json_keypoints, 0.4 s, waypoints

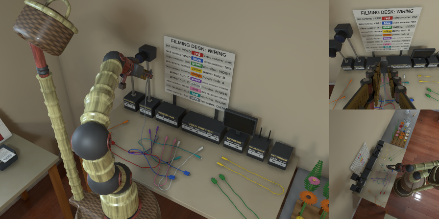R 437 111 1455, 76 0 -65, 1 -100 0, 16. Base. Camera -595 -626 2271, 66 41 -63, 52 -85 -1
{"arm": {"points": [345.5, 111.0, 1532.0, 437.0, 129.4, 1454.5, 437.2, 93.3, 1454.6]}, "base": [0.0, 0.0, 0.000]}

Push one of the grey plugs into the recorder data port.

{"arm": {"points": [353.4, 109.7, 1541.6, 435.8, 120.4, 1454.4, 435.9, 100.4, 1454.4]}, "base": [-0.1, 0.0, 0.000]}
